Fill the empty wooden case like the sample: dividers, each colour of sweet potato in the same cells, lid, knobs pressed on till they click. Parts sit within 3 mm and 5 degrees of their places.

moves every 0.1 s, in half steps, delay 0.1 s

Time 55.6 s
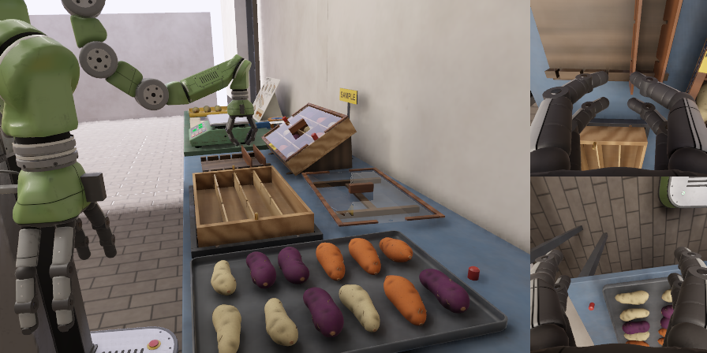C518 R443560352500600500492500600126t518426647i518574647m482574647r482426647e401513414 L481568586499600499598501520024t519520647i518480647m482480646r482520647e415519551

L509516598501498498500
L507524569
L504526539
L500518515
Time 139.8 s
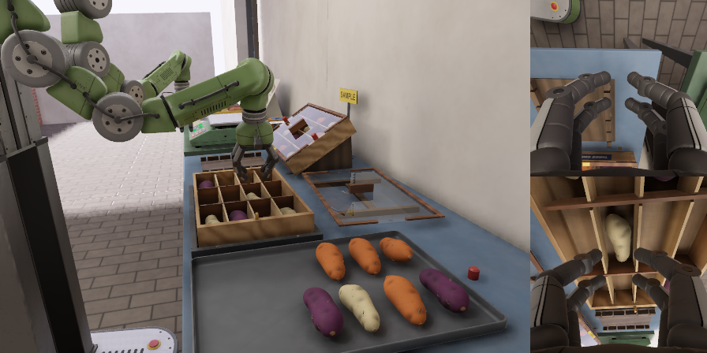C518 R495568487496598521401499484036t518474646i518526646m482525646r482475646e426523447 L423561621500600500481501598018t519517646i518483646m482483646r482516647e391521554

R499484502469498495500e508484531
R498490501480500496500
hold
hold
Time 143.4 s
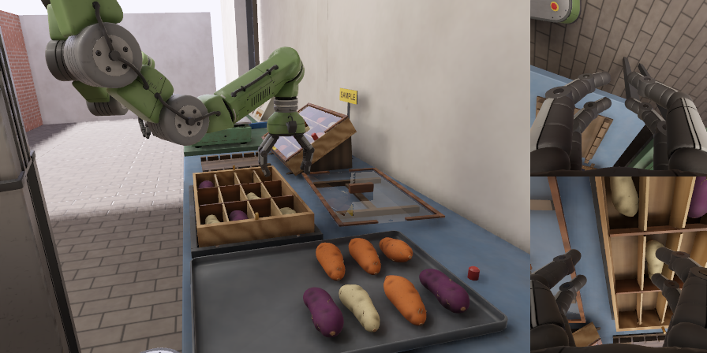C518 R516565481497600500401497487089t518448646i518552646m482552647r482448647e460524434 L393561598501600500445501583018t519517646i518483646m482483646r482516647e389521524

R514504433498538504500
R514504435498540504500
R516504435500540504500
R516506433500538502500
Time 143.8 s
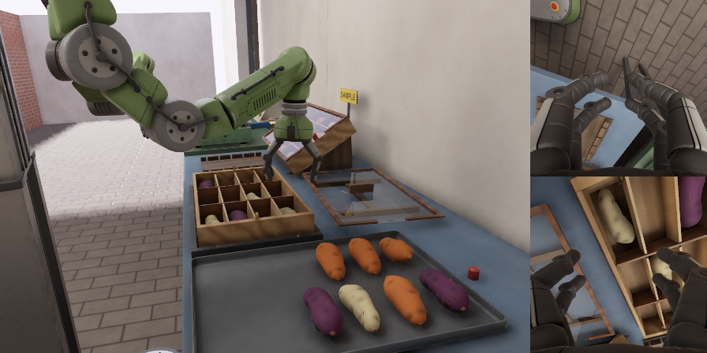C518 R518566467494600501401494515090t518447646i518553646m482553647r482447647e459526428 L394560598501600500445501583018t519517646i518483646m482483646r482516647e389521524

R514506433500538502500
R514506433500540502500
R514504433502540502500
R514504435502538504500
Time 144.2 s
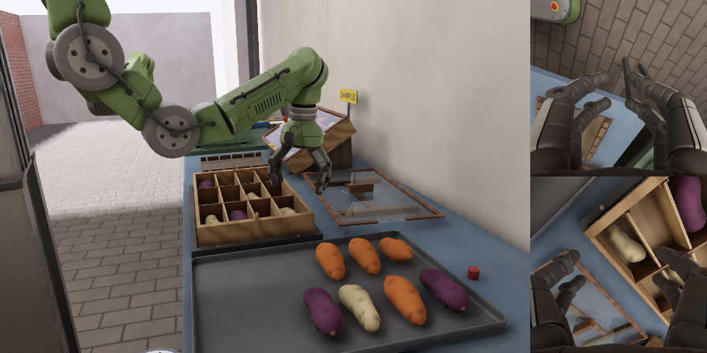C518 R522566454493600504410492542090t518447646i518553646m482553647r482447647e458527422 L394560598501600500445501583018t519517646i518483646m482483646r482516647e389521524

R514506435502538504500
R514504433500540502500
R514504433500540502500
R514504435502538502500
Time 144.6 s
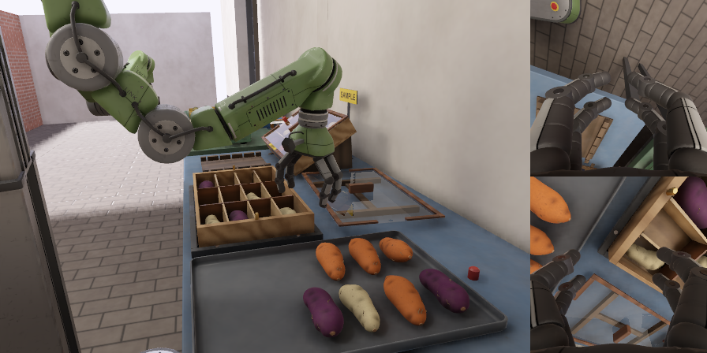C518 R525567440492599507425490566090t518447646i518553646m482553647r482447647e458528418 L394560598501600500445501583018t519517646i518483646m482483646r482516647e389521524

R514506435502538502500
R514508433502540502500
R514508433502540500500
R514510433502540500500
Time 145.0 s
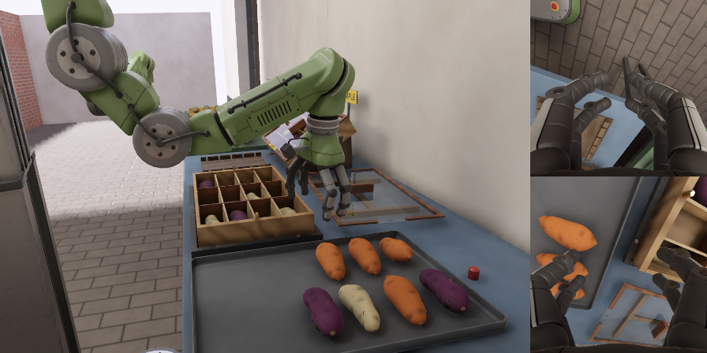C518 R528568427493599511447487584090t518447646i518553646m482553647r482447647e459529413 L394560598501600500445500583018t519517646i518483646m482483646r482516647e389521524

R514514435502538500500
R513524441502538502500
R511532447502536500500
R507538466502524500500
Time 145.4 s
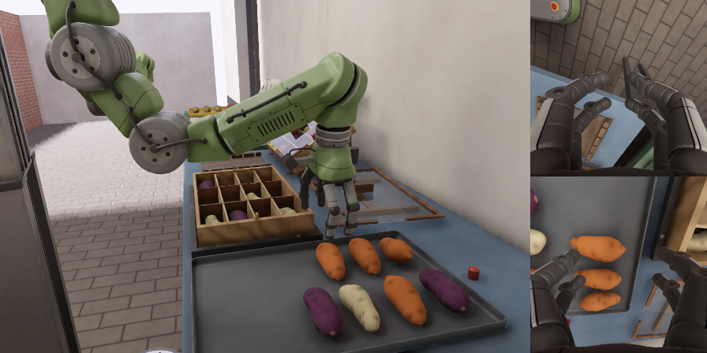C518 R531570414496599514472485595090t518447646i518553646m482553647r482447647e460530409 L393560597501600500445500583018t519517646i518483646m482483646r482516647e389521524

R501538484500512500500
R500526498
hold
R500502500
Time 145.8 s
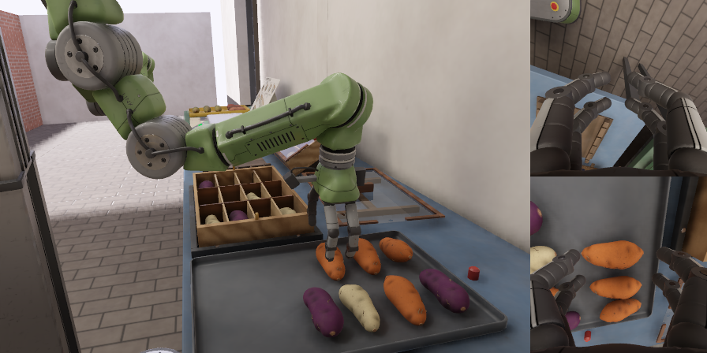C518 R532577410497599516484484597090t518447646i518553646m482553647r482447647e459531408 L394560597500600500445500583018t519517646i518483646m482483646r482516647e389521524

hold
R498504498
R498514498
R496528498
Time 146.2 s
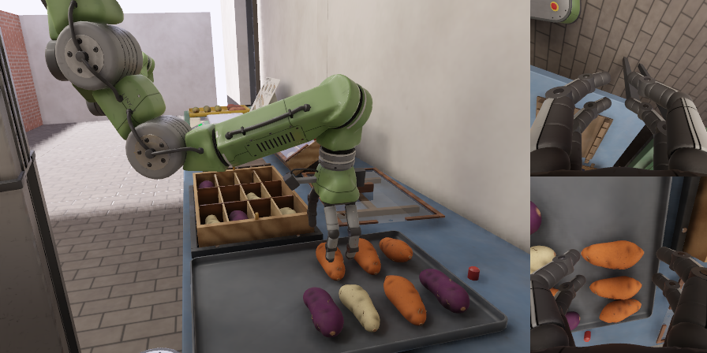C518 R532578409497599515483485597090t518447646i518553646m482553647r482447647e459531408 L394560597500600500445500583018t519517646i518483646m482483646r482516647e389521524

R498542496
R498548496t500507500i500496500m500497500r500503500
R498542498t500513500i500491500m500492500r500508500
R498530500t500514500i500487500m500488500r500512500
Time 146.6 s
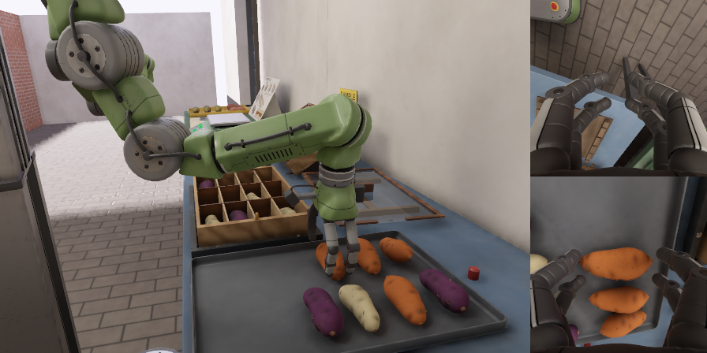C518 R532586409497599515483484597084t518451646i518551646m482551647r482448647e458532408 L394560597500600500445500583018t519517646i518483646m482483646r482516647e389521524

R498516500t500508500i500488500m500488500r500512500
R500506500500500498500i500495500m500495500r500501500
Rt500502500i500500501m500501500r500498500
Ri500495500m500495500r500505500
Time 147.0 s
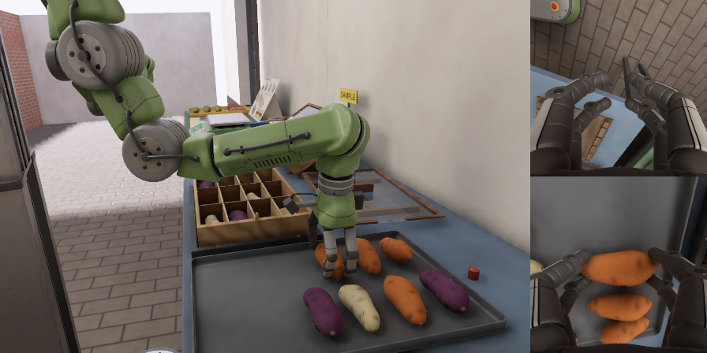C518 R532588409498599515483484597066t518460646i518543646m482543647r482455647e457533408 L393560598500600500445500583018t519517646i518483646m482483646r482516647e389521524

Rt500507499i500487499m500488499r500513499
Rt500511499i500481498m500481498r500520498
Ri500481498
Rt500508499
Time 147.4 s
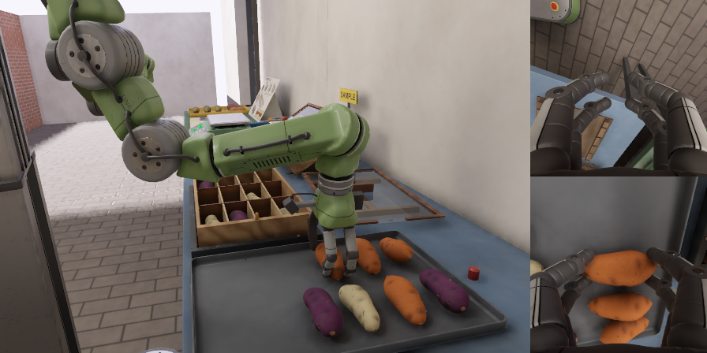C518 R532588409498599515483484597059t519465646i518540647m482540647r482456646e457533408 L393560598500600500445500583018t519517646i518483646m482483646r482516647e389521524

hold
hold
R498486498t499506499i500484498
R498466498
R498438500t499505499i500487498m500487498r500517498
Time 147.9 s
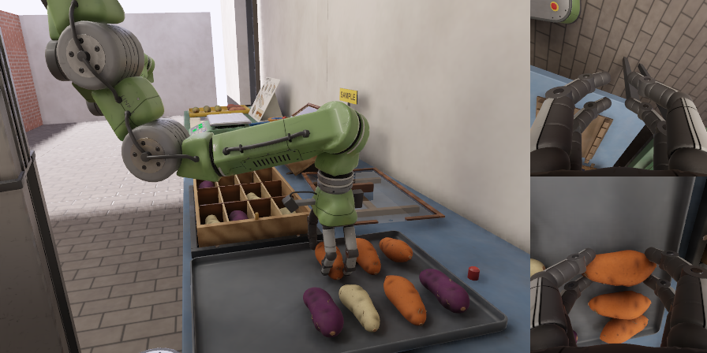C518 R532586409498599515483485597057t519466646i518539647m482539647r482456646e457533408 L394560598500600500445500583018t519517646i518483646m482483646r482516647e389521524

R495422508498500500500t499504499i500488498m500489498r500515499
R481420528496500500500i500489498
R467432551494498499500
R451452574492498499500t499506499i500486498m500487498r500518498
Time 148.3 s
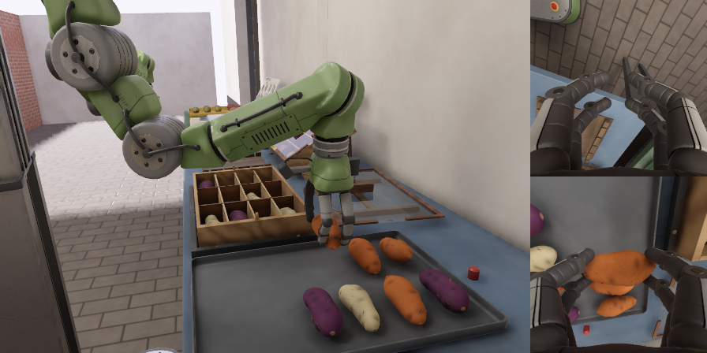C518 R528570414499599513483487598058t519465646i518539646m482539647r482456647e456531410 L394560597500600500445500583018t519517646i518483646m482483646r482516647e389521524

R442472589492498499500t499507499i500485498m500486498r500519498
R435490597492498499500m500485498
R435498599492496499500r500520498
R435502597494496501500
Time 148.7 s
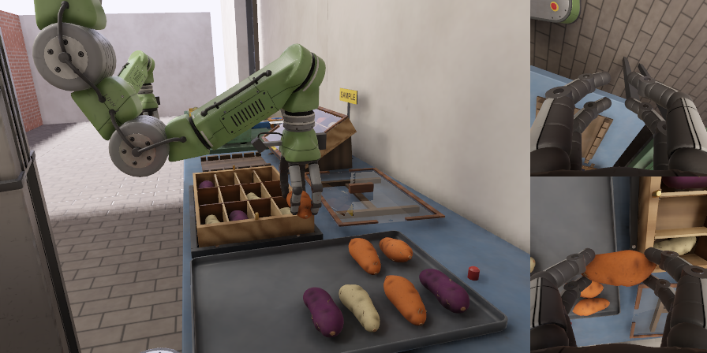C518 R516565433500600506481494598057t519465646i518538646m482538647r482456647e446532414 L393560598500600500445500583018t519517646i518483646m482483646r482516647e389521524

R435506597494498501500i500486498m500486498r500519498
R437510593494498499500
R442512585494498499500
R458518561t499506499i500487498m500487498r500518498
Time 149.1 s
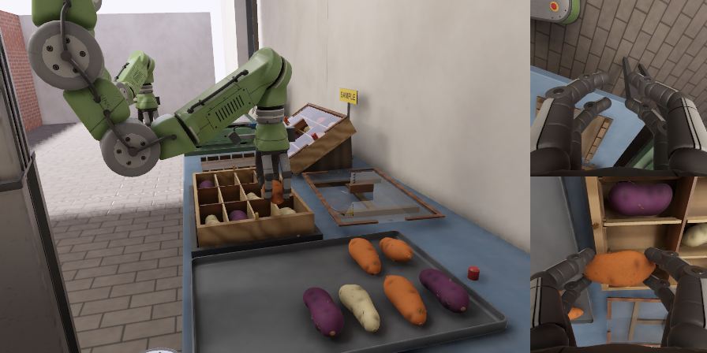C518 R505566450500600501480499598057t519465646i518538646m482538647r482456647e442533415 L393560598500600500445500583018t519517646i518483646m482483646r482516647e389521524

R475522534
R491518515
R498508504
hold
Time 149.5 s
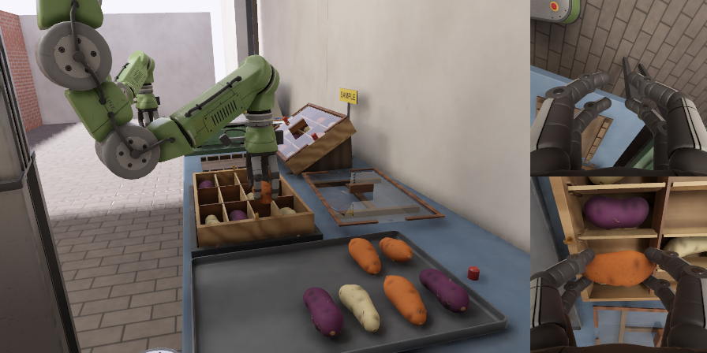C518 R500570457500600500480500598057t519465646i518538646m482538647r482456647e440534416 L394560598500600500445500583018t519517646i518483646m482483646r482516647e389521524

hold
R500524498
R500546498
R500560498
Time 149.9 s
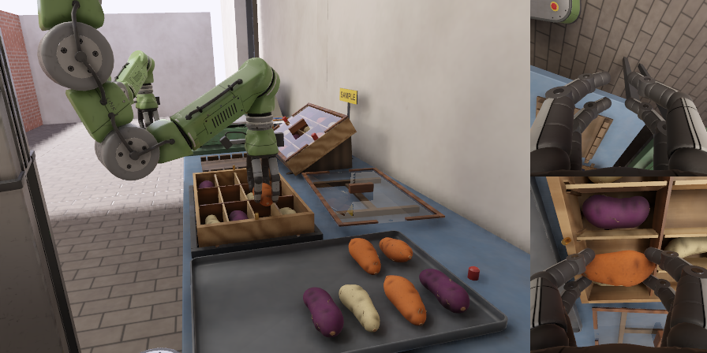C518 R500572456500600500480500598057t519465646i518538646m482538647r482456647e440535416 L393560598501600500445500583018t519517646i518483646m482483646r482516647e389521524

R500560498
R498550498500500498500
R498536498
Rt499502499i500491499m500491499r500514499
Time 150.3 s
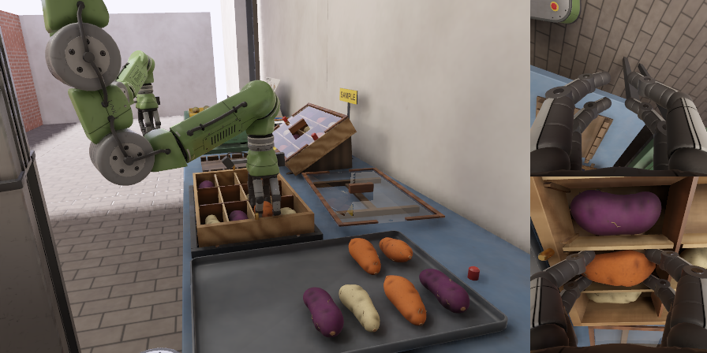C518 R500583456500600500480500598057t519465646i518538646m482538647r482456647e438536414 L394560598500600500445500583018t519517646i518483646m482483646r482516647e389521524

Rt499496500i500499500m500499500r500506500
R500498496t499492500i500504500m500504500r500501500
R500494496t499492501i500505501m500505500r500501500
R500490496t499493500i500504500
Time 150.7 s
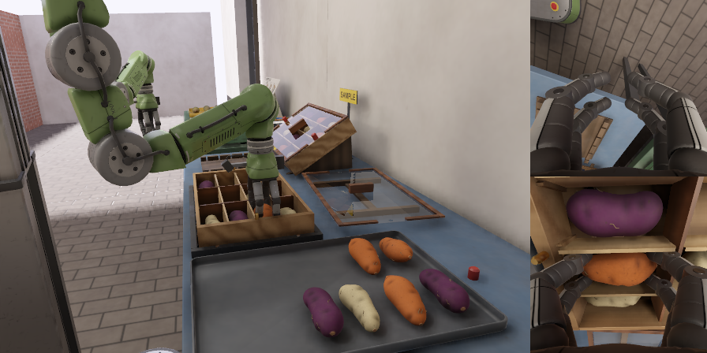C518 R500584457500600500480500598066t519460646i518542646m482541647r482457647e437536414 L393561598500600500445500583018t519517646i518483646m482483646r482516647e389521524

R498490498t500497500i500502500
Rt501500500
Rt500501500i500499500m500500499
Rt500501500m500499500
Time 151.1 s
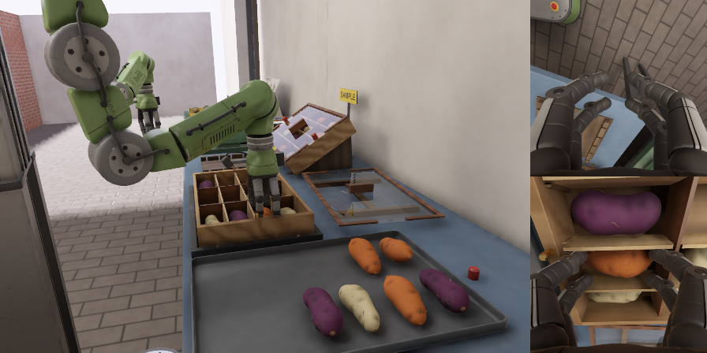C518 R500582456501600500480500598072t519456647i518544647m482544647r482457647e437536414 L393560598500600500445500583018t519517646i518483646m482483646r482516647e389521524

hold
hold
hold
hold
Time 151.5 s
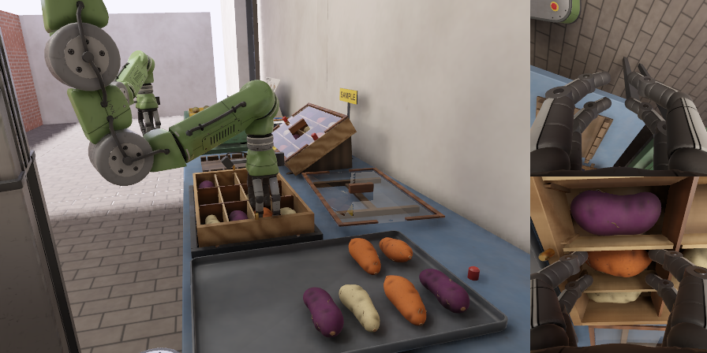C518 R500582456500600500480500598071t518456646i518543647m482543647r482457647e438536414 L393560598500600500445500583018t519517646i518483646m482483646r482516647e389521524

hold
R500484500
R500468498t500497500i500503500m500503500r500497500
R507454493t500492500i500508500m500509500r500491500
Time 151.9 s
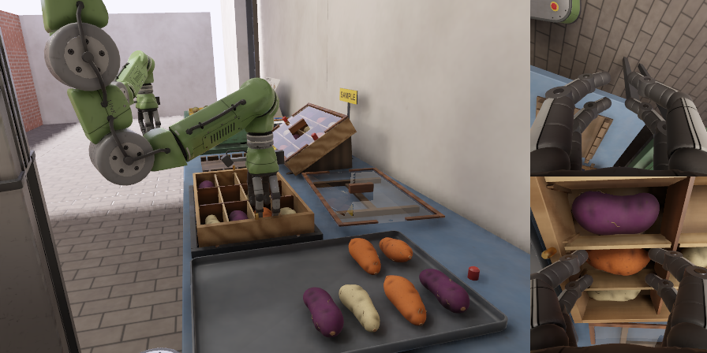C518 R500579456501600500480500598072t518456647i518544647m482543647r482457647e438536415 L393560598500600500445500583018t519517646i518483646m482483646r482516647e389521524

R516450483t500491500i500509500m500510500r500490500
R539456463504500500500i500507500
R561468443506498503500
R577482431506498503500
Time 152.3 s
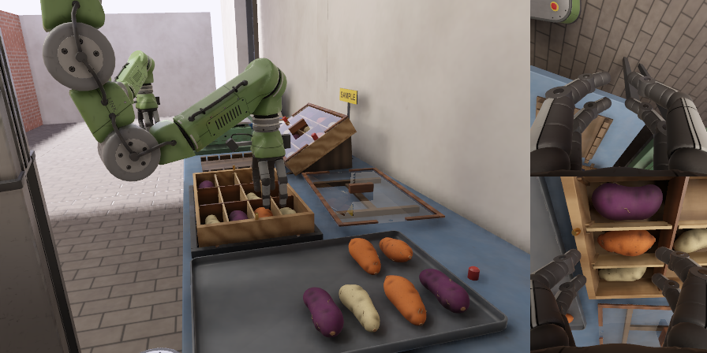C518 R506570451500600502479498598089t518448647i518552647m482552647r482448647e441535416 L393561598501600500445501583018t519517646i518483646m482483646r482516647e389521524

R583492427506500503500
R583500425506500501500
R583502423506500501500
R583502423506498501500
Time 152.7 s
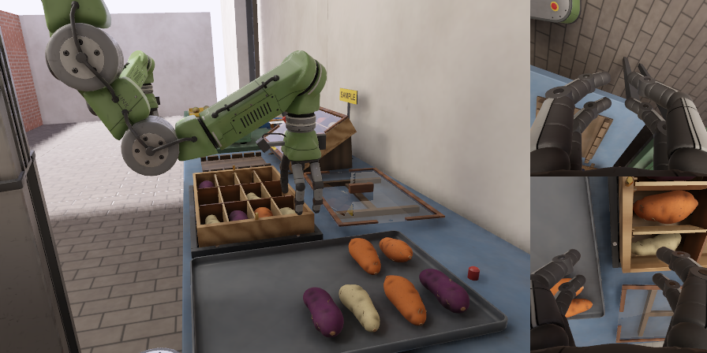C518 R522568437498600507479493597090t518447647i518553647m482553647r482447647e451532416 L394560598501600500445501583018t519517646i518483646m482483646r482516647e389521524

R583502423506498501500
R583506425506500499500
R581512427506500499500
R568522438506500501500
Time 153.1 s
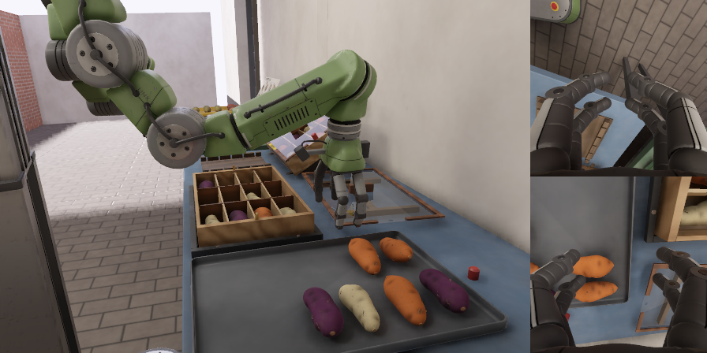C518 R540569421497599512478487597090t518447647i518553647m482553647r482447647e466529412 L394560598501600500445501583018t519517646i518483646m482483646r482516647e389521524

R553532451504500500500
R529538472502500498500
R511538491
R500526500
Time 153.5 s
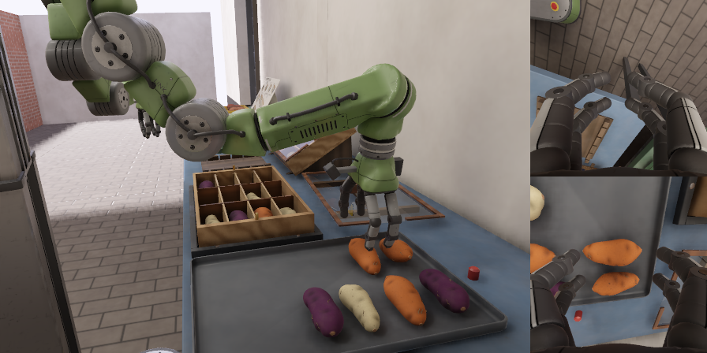C518 R549575412496599515478484596090t518447647i518553647m482553647r482447647e476524408 L394560597500600500445500583018t519517646i518483646m482483646r482516647e389521524

hold
hold
hold
hold
R498516500
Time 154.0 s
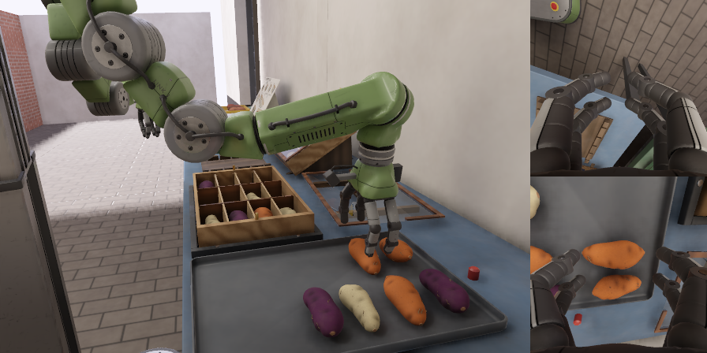C518 R549577413497599515478485596090t518447647i518553647m482553647r482447647e475525408 L394560597500600500445500583018t519517646i518483646m482483646r482516647e389521524

R498530498
R498542498500502500500
R498546498t500505500i500498500m500498500r500502500
R496544500t500511500i500492500m500492500r500508500
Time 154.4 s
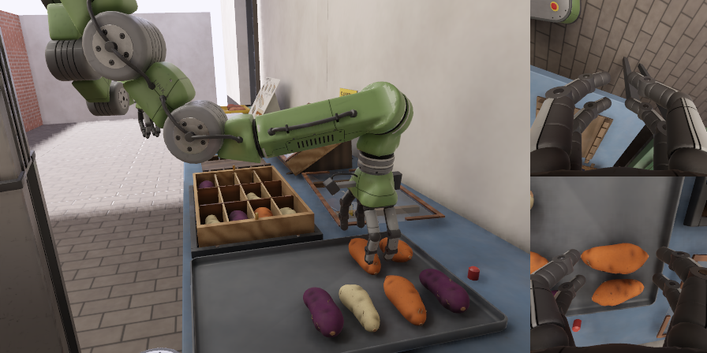C518 R549583413497599515479484596089t518447647i518553647m482553647r482447647e474526408 L394560598500600500445500583018t519517646i518483646m482483646r482516647e389521524

R498530500t500513500i500489500m500489500r500512500
R498516500t500508500i500489500m500489500r500512500
Rt500504500i500495500m500490500r500505500
Rt500503500i500501500m500501500r500498500
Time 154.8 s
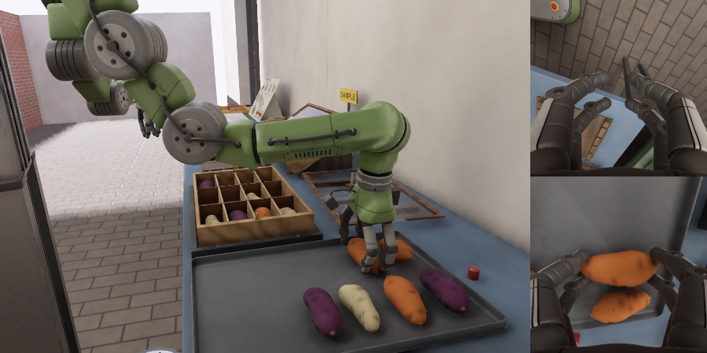C518 R549588413497599515479485596069t518459647i518544647m482544647r482456647e474526408 L394560597500600500445500583018t519517646i518483646m482483646r482516647e389521524

hold
Ri500495500m500495500r500506500
Rt500506499i500487499m500487499r500513499
Rt500510498i500480497m500480497r500520497
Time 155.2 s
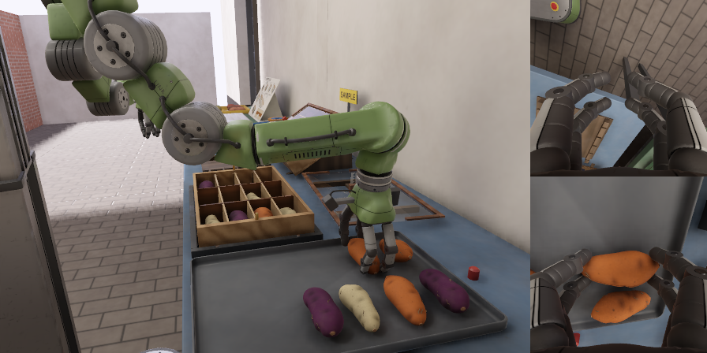C518 R549588413497599515479485596067t518461647i518544647m482544647r482455647e474526408 L394560597500600500445500583018t519517646i518483646m482483646r482516647e389521524

Rt500510498
Rr500519498
Ri500484498
R500500498
R500486498
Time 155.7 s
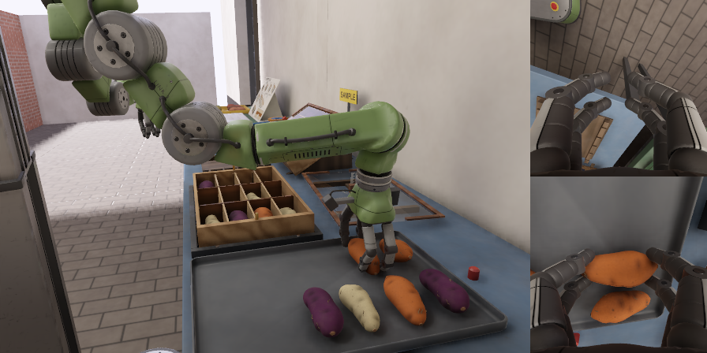C518 R549588413497599515479485596059t519465646i518540646m482540646r482456646e474526408 L394560598500600500445500583018t519517646i518483646m482483646r482516647e389521524

R500466498
R498440502
R493424505
R486420525498500500500
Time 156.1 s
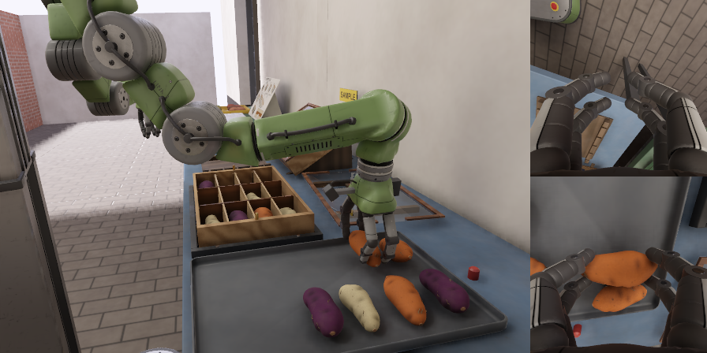C518 R549582412497599515479485597059t519465646i518540646m482539646r482456646e474526408 L394560597500600500445500583018t519517646i518483646m482483646r482516647e389521524

R476432548496500500500
R463452573496500500500
R454470590496500500500
R449486598494500501500
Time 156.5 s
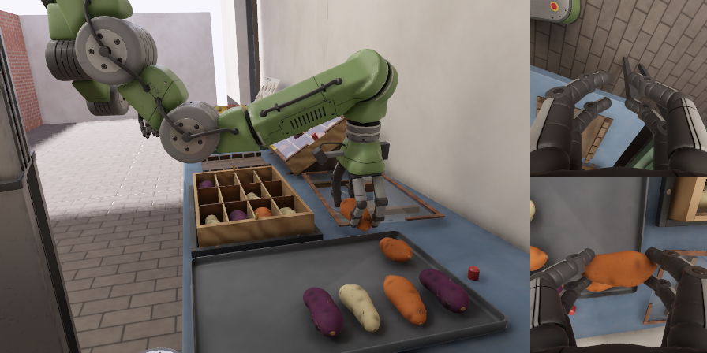C518 R543567424498599512479488597059t519465646i518539646m482539646r482456646e469527414 L394560597500600500445500583018t519517646i518483646m482483646r482516647e389521524

R449496600
R449500598496500500500
R449500598496500500500
R447502598496500500500
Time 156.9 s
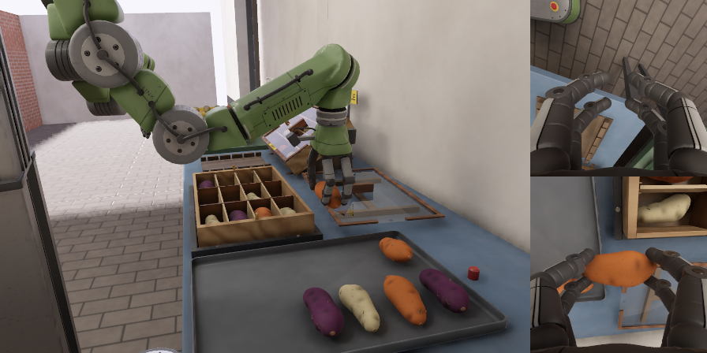C518 R533566444499600508479492597059t519465646i518539646m482539646r482456646e463529420 L394560598500600500445500583018t519517646i518483646m482483646r482516647e389521524

R449502598496500500500
R447502598496500500500
R449500598496500500500
R449502598496500500500
